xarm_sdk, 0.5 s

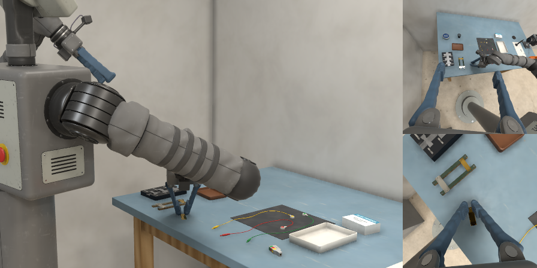R 532 -11 837, 29 32 -90, 74 -67 0, 8. L 394 174 1242, 57 -41 -71, -47 -87 13, 124. Camera -656 -1176 1387, 73 66 -18, 67 -74 0
right.set_servo_cartesian([532.4, -10.8, 836.6, 179.8, -25.3, 48.1])
right.set_gripper_position(52)
left.set_servo_cartesian([393.8, 173.8, 1241.6, 170.0, -44.0, -21.3])
left.set_gripper_position(850)

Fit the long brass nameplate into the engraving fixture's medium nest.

right.set_servo_cartesian([514.0, -27.4, 832.7, 180.1, -24.8, 24.1])
right.set_gripper_position(59)
left.set_servo_cartesian([394.1, 173.9, 1241.5, 170.0, -44.0, -21.3])
